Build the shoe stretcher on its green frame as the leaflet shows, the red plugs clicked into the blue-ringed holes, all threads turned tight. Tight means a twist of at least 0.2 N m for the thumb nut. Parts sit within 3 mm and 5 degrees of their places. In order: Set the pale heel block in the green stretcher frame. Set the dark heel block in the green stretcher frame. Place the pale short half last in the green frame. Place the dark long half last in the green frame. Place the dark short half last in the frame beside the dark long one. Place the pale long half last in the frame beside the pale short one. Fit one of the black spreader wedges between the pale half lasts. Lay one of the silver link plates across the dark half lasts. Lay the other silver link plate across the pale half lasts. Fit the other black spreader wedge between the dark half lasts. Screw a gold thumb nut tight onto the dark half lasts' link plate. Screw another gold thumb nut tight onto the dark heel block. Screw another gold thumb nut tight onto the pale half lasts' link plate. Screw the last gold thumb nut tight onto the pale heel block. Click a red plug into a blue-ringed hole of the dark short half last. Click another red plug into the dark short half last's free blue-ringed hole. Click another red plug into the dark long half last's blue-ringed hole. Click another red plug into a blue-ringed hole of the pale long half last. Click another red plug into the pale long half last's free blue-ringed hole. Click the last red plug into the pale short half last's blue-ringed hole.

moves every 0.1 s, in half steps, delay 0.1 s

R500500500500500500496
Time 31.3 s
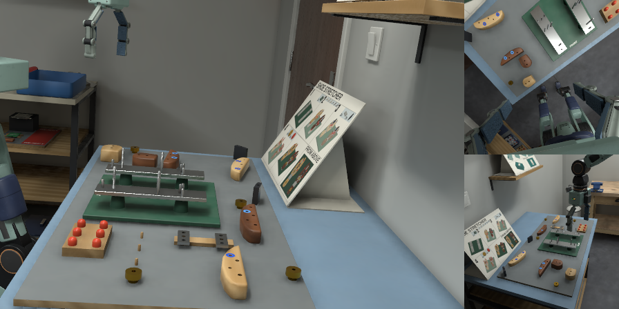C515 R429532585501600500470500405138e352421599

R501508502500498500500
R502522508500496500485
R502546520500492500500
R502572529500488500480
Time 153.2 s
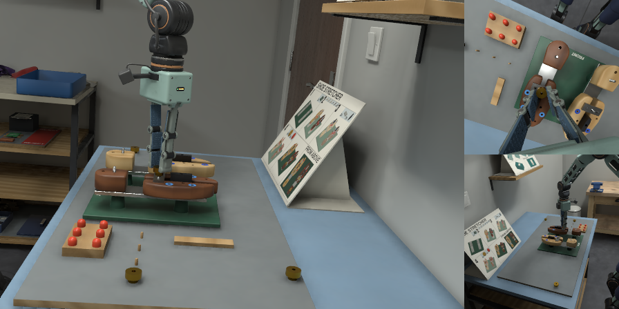C515 R474574513501600501451500587024e415448547

R499502498498620501500
R499502498498610501500
R499502498498570501500
R499502498498524501500
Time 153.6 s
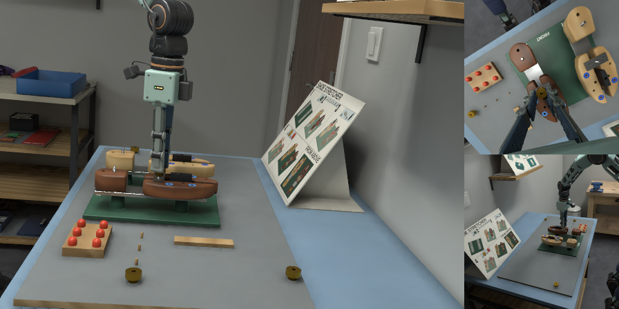C515 R474574513501600500531499595024e417452555

hold
hold
R499502498498500501510
R499502498498500501507
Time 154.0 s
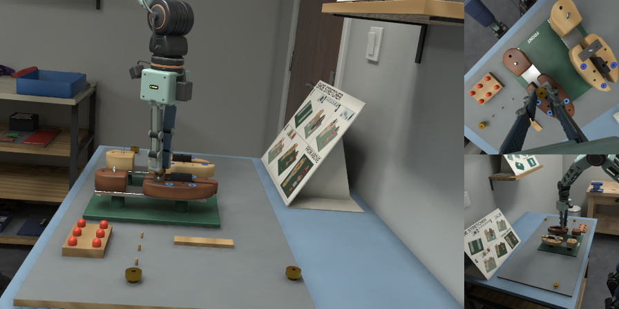C515 R474574513501600500536499593025e417452555

hold
R501500502500498500500
R500500500500494500500
R500500500500474500500
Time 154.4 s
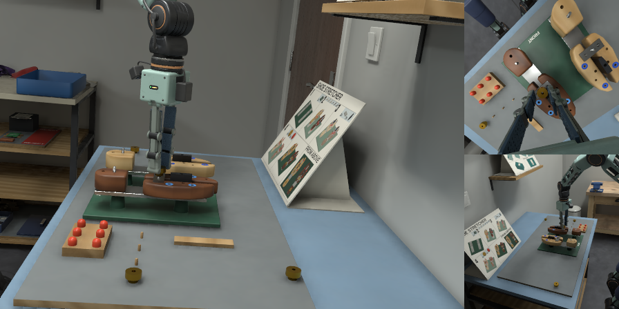C515 R474574513500600500535500594032e417452555

R500500500500448500500
R500500500500418500500
R500500500501394502500
R500498500500384500500
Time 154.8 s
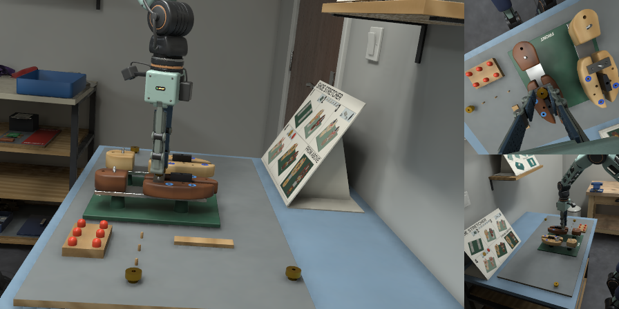C515 R474574513501600500488500599032e416449549

R500500500500382500500
R500500500501380502500
R502500499501380502500
R500500500500380500500
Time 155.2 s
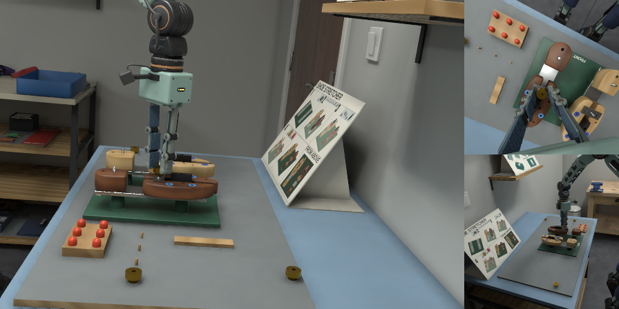C515 R474574513500600499415501552032e415446540

R498498501502382499500
R498498501503382501500
R500500500501384502500
R502500499500382500500
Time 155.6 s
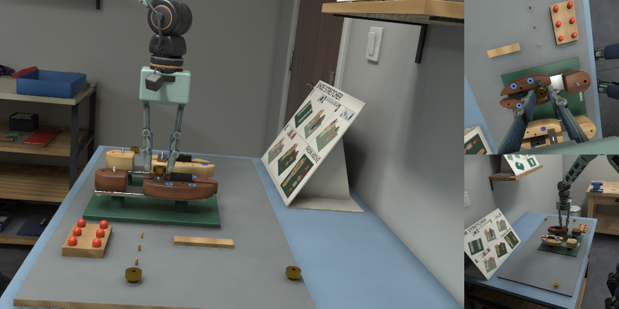C515 R474574513501600500406500467032e413443531

R500500500500382500500
R500500500501382502500
R500500500501380502500
R500500500501380502500
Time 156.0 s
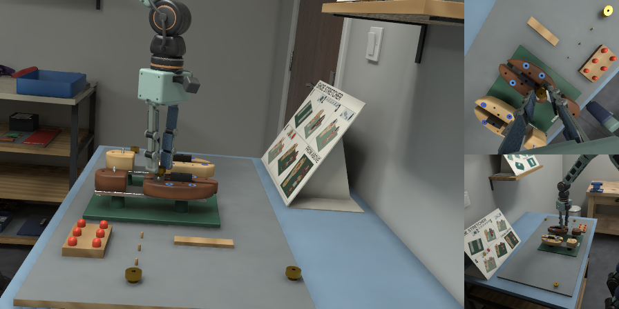C515 R474574513500600499467500406032e412442523

R498500501500382500500
R500500500502382499500
R500500500503382501500
R500500500501382502500
